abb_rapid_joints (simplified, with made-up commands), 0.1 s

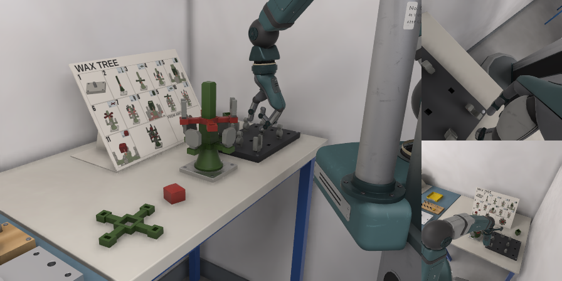R joints -35 23 110 53 162, 442 262 908, 29 43 -85, -53 -67 -52, 15, tips 15 26 124, 15 67 125, 7 44 74. Torso joints 580. Base. Camera -572 439 1220, 94 -5 -34, -5 -100 1
MoveAbsJ [-34.9,23.1,110.2,52.8,162.3], v10, fine, tool0;
g_MoveTo 14.5;
Set_thumb [15.2,25.9,124.4];
Set_index [15.1,67.3,125.5];
Set_middle [6.6,43.6,73.9];
Set_torso [580.3];
Set_base [0.0,0.0,0.0];

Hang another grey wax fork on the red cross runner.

MoveAbsJ [-34.8,26.3,111.6,48.1,163.5], v300, fine, tool0;
g_MoveTo 15.0;
Set_thumb [15.3,25.8,124.4];
Set_index [15.1,66.9,125.4];
Set_middle [6.5,43.8,73.6];
